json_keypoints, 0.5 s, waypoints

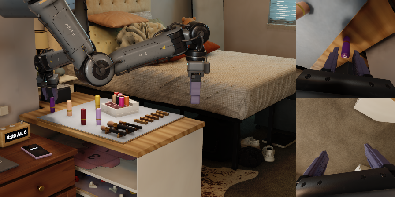R 500 7 1078, 0 0 -100, 0 100 0, 94. L -168 670 881, 3 34 -94, -100 9 0, 38. Base. Camera 423 -1424 1460, -5 96 -27, 100 5 0
{"right": {"points": [500.3, 6.7, 1197.8, 500.3, -50.2, 1077.8, 500.3, 63.8, 1077.8]}, "left": {"points": [-171.6, 629.7, 994.2, -196.2, 673.1, 881.3, -138.9, 667.6, 881.4]}, "base": [0.0, 0.0, 0.000]}

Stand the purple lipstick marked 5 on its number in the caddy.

{"right": {"points": [500.5, 6.7, 1198.0, 500.5, -50.3, 1077.9, 500.5, 63.7, 1078.0]}, "left": {"points": [-171.9, 628.9, 975.8, -185.2, 671.3, 863.0, -150.7, 668.0, 863.0]}, "base": [-0.1, 0.0, 0.000]}
